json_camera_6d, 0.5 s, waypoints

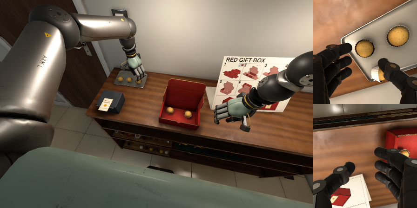R 302 66 527, -11 47 87, -97 -24 0, 31, tips 0 -25 145, 23 24 147, 0 24 147, -23 24 147. L -127 -190 777, 8 57 82, -72 -53 44, 42, tips 0 31 145, 23 -29 146, 0 -29 147, -23 -29 147. Base. Head 11 55. Camera 605, 0 -57 -82
{"right": {"position": [0.302, 0.066, 0.527], "rotation": [-0.209, 0.848, -0.487, -0.971, -0.238, 0.002], "gripper": 0.031, "thumb": [0.000, -0.025, 0.145], "index": [0.023, 0.024, 0.147], "middle": [0.000, 0.024, 0.147], "ring": [-0.023, 0.024, 0.147]}, "left": {"position": [-0.127, -0.190, 0.777], "rotation": [-0.684, 0.629, -0.370, -0.725, -0.528, 0.442], "gripper": 0.042, "thumb": [0.000, 0.031, 0.145], "index": [0.023, -0.029, 0.146], "middle": [0.000, -0.029, 0.147], "ring": [-0.023, -0.029, 0.147]}, "base": [0.000, 0.000, 0.000], "head": [0.191, 0.959]}

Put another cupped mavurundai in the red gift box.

{"right": {"position": [0.302, 0.066, 0.527], "rotation": [-0.209, 0.848, -0.487, -0.971, -0.238, 0.003], "gripper": 0.031, "thumb": [0.000, -0.025, 0.145], "index": [0.023, 0.024, 0.146], "middle": [0.000, 0.024, 0.147], "ring": [-0.023, 0.024, 0.147]}, "left": {"position": [-0.126, -0.160, 0.813], "rotation": [-0.684, 0.629, -0.371, -0.725, -0.528, 0.442], "gripper": 0.046, "thumb": [0.000, 0.032, 0.145], "index": [0.023, -0.031, 0.146], "middle": [0.000, -0.031, 0.147], "ring": [-0.023, -0.031, 0.147]}, "base": [0.000, 0.000, 0.000], "head": [0.189, 0.957]}
